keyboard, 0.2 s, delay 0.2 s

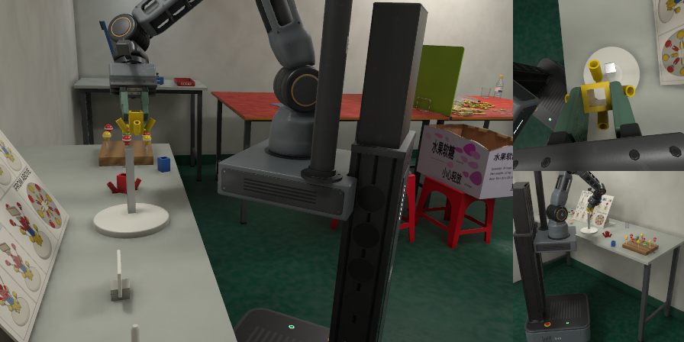R -247 163 893, 19 82 -55, -95 0 -33, 28. Base. Camera 394, 1 30 95, 100 -5 0

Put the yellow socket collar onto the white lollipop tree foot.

> d1 f1 x5
